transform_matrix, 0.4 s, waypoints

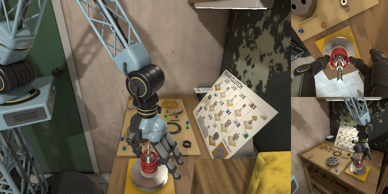R 489 -424 115, 1 0 -100, 64 -77 1, 53, tips 0 -40 176, 30 98 175, 0 37 178, -30 108 170. Camera 329 -831 570, 31 83 -46, 93 -37 -4
matrix: 0.765 0.644 0.011 0.489 0.644 -0.765 -0.004 -0.424 0.006 0.010 -1.000 0.115; gripper: 0.053; thumb: 0.000 -0.040 0.176; index: 0.030 0.098 0.175; middle: 0.000 0.037 0.178; ring: -0.030 0.108 0.170

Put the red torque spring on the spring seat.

matrix: 0.765 0.644 0.011 0.489 0.644 -0.765 -0.004 -0.423 0.006 0.010 -1.000 0.108; gripper: 0.039; thumb: 0.000 -0.028 0.174; index: 0.030 0.099 0.175; middle: 0.000 0.018 0.174; ring: -0.030 0.108 0.171
